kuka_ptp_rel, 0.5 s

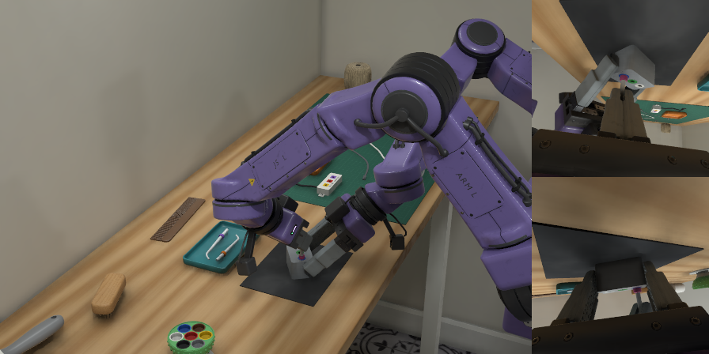R joints 117 13 62 114 36 51 -104, 480 110 27, 59 46 -66, -62 78 0, 59. L joints 148 6 -1 101 66 -80 -107, 482 136 73, -14 -70 -70, 98 -20 0, 4. Torso joints 644. Camera -55 1132 776, 46 -76 -46, -86 -51 -2

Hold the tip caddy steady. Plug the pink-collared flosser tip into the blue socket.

R: PTP_REL {A1 0.33, A2 0.07, A3 0.13, A4 0.08, A5 0.83, A6 -0.07, A7 -0.36}
R: GRIP(78.2)
L: PTP_REL {A1 0.02, A2 -0.02, A3 -0.01, A4 0.14, A5 0.11, A6 0.03, A7 -0.14}
L: GRIP(19.7)
